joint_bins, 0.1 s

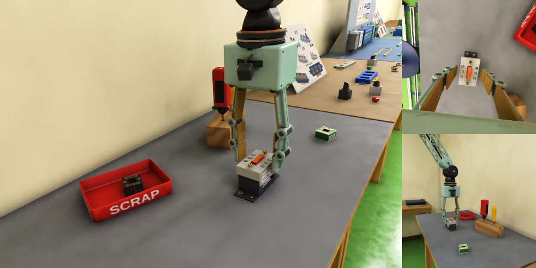R joints -12 48 95 0 37 -79, 847 168 79, 0 0 -100, 100 1 0, 78. Torso joints 161. Base. Camera 576 678 393, 59 -70 -41, -78 -63 -6

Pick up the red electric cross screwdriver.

129 125 125 128 134 125 93 128 128 128 128
